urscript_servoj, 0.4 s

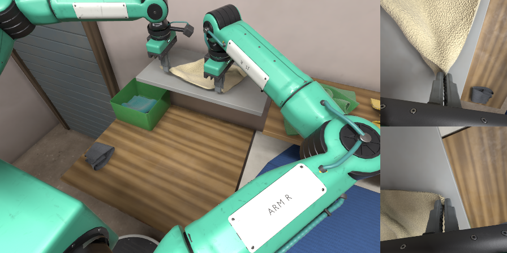R joints 103 37 -85 92 -86 99 -26, 641 -195 392, 12 -3 -99, -98 16 -12, 4. L joints 116 13 -105 77 111 -84 -30, 660 6 404, 12 -1 -99, -99 0 -12, 3. Torso joints 689. Base. Camera 119 -328 808, 60 27 -75, 41 -91 -1
servoj([1.7892, 0.6538, -1.4851, 1.6082, -1.5085, 1.7336, -0.4454]) # right
rq_move(245) # right
servoj([2.0325, 0.2232, -1.8408, 1.3361, 1.9430, -1.4623, -0.5257]) # left
rq_move(248) # left
set_torso([0.689])
set_base([0.000, 0.000, 0.0000])

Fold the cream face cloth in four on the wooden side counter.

servoj([1.8170, 0.6807, -1.4569, 1.6766, -1.4884, 1.7522, -0.5004]) # right
rq_move(255) # right
servoj([2.0808, 0.2767, -1.8283, 1.4856, 1.9321, -1.4464, -0.4335]) # left
rq_move(253) # left
set_base([0.000, 0.000, -0.0002])
